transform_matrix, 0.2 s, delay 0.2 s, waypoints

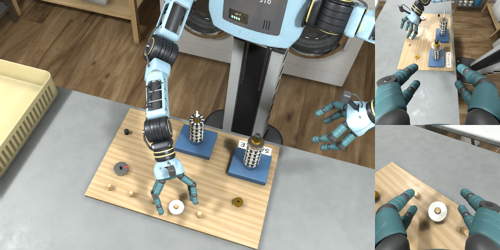R 691 25 65, 53 52 -67, 70 -72 0, 85, tips 19 -50 131, 19 51 131, -19 50 132, -19 -50 131. L 425 319 279, 11 -65 -75, -99 -17 0, 71, tips 19 44 131, 19 -44 131, -19 -44 131, -19 44 131. Camera 1116 266 1111, -53 -26 -81, -44 90 0
right matrix: 0.481 0.698 0.531 0.691 0.465 -0.716 0.521 0.025 0.744 -0.003 -0.668 0.065; gripper: 0.085; thumb: 0.019 -0.050 0.131; index: 0.019 0.051 0.131; middle: -0.019 0.050 0.132; ring: -0.019 -0.050 0.131
left matrix: 0.126 -0.985 0.114 0.425 -0.744 -0.170 -0.647 0.319 0.657 -0.003 -0.754 0.279; gripper: 0.071; thumb: 0.019 0.044 0.131; index: 0.019 -0.044 0.131; middle: -0.019 -0.044 0.131; ring: -0.019 0.044 0.131

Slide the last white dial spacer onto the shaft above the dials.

right matrix: 0.480 0.697 0.532 0.691 0.465 -0.717 0.520 0.025 0.744 -0.003 -0.668 0.061; gripper: 0.081; thumb: 0.019 -0.045 0.131; index: 0.019 0.045 0.131; middle: -0.019 0.046 0.132; ring: -0.019 -0.045 0.131
left matrix: 0.126 -0.986 0.113 0.425 -0.744 -0.169 -0.647 0.319 0.656 -0.003 -0.754 0.279; gripper: 0.072; thumb: 0.019 0.045 0.132; index: 0.019 -0.044 0.130; middle: -0.019 -0.043 0.132; ring: -0.019 0.043 0.132
